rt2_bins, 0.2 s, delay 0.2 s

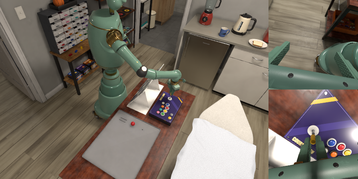R 513 -442 847, 0 -1 -100, 28 -96 0, 13. L 209 352 867, 49 -42 -77, -65 -76 0, 110. Base. Camera 7 -1426 1930, 12 70 -71, 99 -14 3

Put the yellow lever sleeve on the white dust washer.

0 128 128 124 128 128 128 255 128 128 128 128 128 128 0 128 128 128
